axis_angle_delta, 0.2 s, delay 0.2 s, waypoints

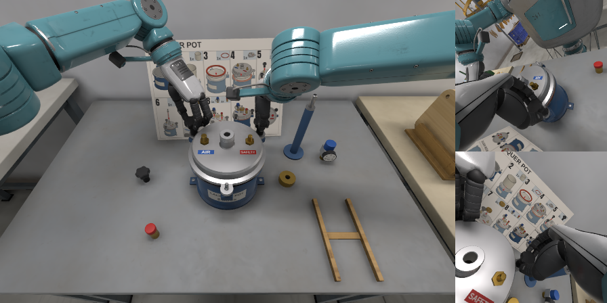R 556 -81 944, 0 1 -100, 100 -4 0, 26, tips 15 26 124, 20 68 125, 3 67 125. L 557 86 943, 0 0 -100, 62 78 -1, 26, tips 15 -25 124, 23 -67 125, 4 -67 125. Base. Head 0 50. Camera 178 0 1278, 64 0 -77, 0 -100 0

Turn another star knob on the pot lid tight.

right position: 0.1 -0.1 0.0; rotation: -0.05 0.00 -1.00 9.0; gripper: 1.2; thumb: 0.6 3.9 -1.8; index: 0.0 -2.5 -0.9; middle: 0.1 -1.2 -0.5
left position: 0.1 -0.1 0.0; rotation: -0.65 -0.71 0.27 0.2; gripper: 1.1; thumb: 0.1 -3.8 -1.6; index: -0.3 2.7 -1.1; middle: 0.0 1.4 -0.5
base: 0.0 -0.1 0.0
